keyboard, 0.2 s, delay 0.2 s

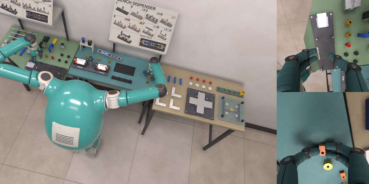R 316 1659 1058, 1 100 -1, 87 -1 -49, 12, tips 0 -16 129, 12 12 130, -12 13 130. L -561 1514 1059, 0 100 0, 39 0 92, 30, tips 0 24 146, 12 -23 146, -12 -23 146. Base. Camera 2462, 12 87 48, 99 -13 0

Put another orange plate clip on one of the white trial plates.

R> a46 r9 w6 e7 x4 L> x1
